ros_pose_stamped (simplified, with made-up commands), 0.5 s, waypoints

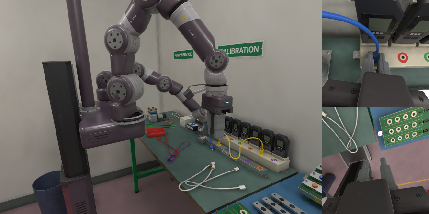R 289 -397 297, 1 -1 -100, -11 -99 1, 23. L 697 7 65, 72 -11 -68, -18 -98 -3, 12. Base. Camera -95 -831 533, 40 88 -25, 91 -42 -5
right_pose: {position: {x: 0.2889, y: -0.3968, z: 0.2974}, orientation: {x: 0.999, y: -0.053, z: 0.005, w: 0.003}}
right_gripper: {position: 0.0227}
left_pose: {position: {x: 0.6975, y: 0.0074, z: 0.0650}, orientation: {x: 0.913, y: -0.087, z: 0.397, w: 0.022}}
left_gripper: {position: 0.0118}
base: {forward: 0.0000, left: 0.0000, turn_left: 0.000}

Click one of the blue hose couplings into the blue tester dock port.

right_pose: {position: {x: 0.2874, y: -0.3967, z: 0.2975}, orientation: {x: 0.999, y: -0.053, z: 0.005, w: 0.003}}
left_pose: {position: {x: 0.6994, y: 0.0072, z: 0.0730}, orientation: {x: 0.910, y: -0.086, z: 0.405, w: 0.025}}
left_gripper: {position: 0.0268}
base: {forward: -0.0001, left: 0.0001, turn_left: 0.000}
